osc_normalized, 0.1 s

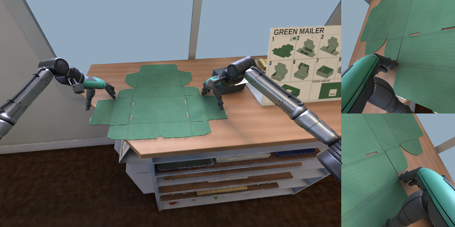R 632 -180 18, -1 -14 -99, 88 47 -8, 96, tips 15 -12 123, 21 106 124, 3 110 125, -13 107 122, -28 104 102. L 619 296 18, 2 13 -99, -71 70 8, 96, tips 15 12 123, 21 -106 124, 3 -107 125, -12 -107 122, -28 -104 102. Base. Head 0 42. Camera 118 1 474, 69 0 -73, 0 -100 0

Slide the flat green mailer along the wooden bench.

[-0.063, -0.055, 0.000, 0.002, 0.001, 0.110, -1.00, 0.000, 0.000, 0.000, 0.000, 0.000, 0.000, 0.000, 0.000, 0.000, 0.000, 0.000, 0.000, 0.000, 0.000, 0.000, -0.081, -0.029, 0.000, -0.001, -0.001, -0.051, -1.00, 0.000, 0.000, 0.000, 0.000, 0.000, 0.000, 0.000, 0.000, 0.000, 0.000, 0.000, 0.000, 0.000, 0.000, 0.000, 0.000, 0.000, 0.000, 0.000, 0.000]
